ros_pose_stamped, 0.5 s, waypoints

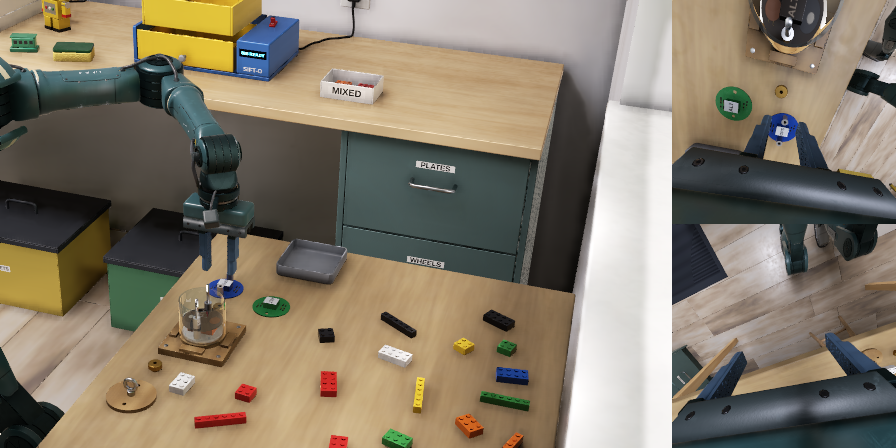R 341 -239 165, 0 0 -100, 0 100 0, 110. L 491 280 75, 0 1 -100, -99 -17 0, 35. Base. Camera 1274 -1007 946, -36 81 -46, 90 43 5
right_pose: {position: {x: 0.3411, y: -0.2389, z: 0.1654}, orientation: {x: 0.000, y: 1.000, z: 0.000, w: 0.000}}
right_gripper: {position: 0.1100}
left_pose: {position: {x: 0.4909, y: 0.2801, z: 0.0751}, orientation: {x: -0.765, y: 0.644, z: 0.002, w: 0.003}}
left_gripper: {position: 0.0349}
base: {forward: 0.0000, left: 0.0000, turn_left: 0.000}

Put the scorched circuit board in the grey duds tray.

right_pose: {position: {x: 0.3413, y: -0.2389, z: 0.1653}, orientation: {x: 0.000, y: 1.000, z: 0.000, w: 0.000}}
left_pose: {position: {x: 0.5251, y: 0.1794, z: 0.1219}, orientation: {x: -0.765, y: 0.644, z: 0.003, w: 0.002}}
base: {forward: -0.0001, left: 0.0001, turn_left: 0.000}
